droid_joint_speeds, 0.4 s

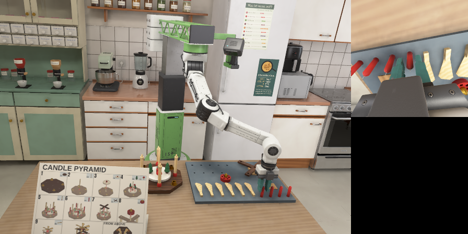R joints 14 71 -103 73 75 -72 75, 906 181 64, 0 0 -100, -21 -98 0, 26. Torso joints 529. Base. Camera 1811 -602 834, -88 30 -36, 30 95 6

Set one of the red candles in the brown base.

[0.00, 0.00, 0.00, 0.00, 0.00, 0.00, 0.00, 1.00, 0.000, 0.000, 0.000, 0.000]
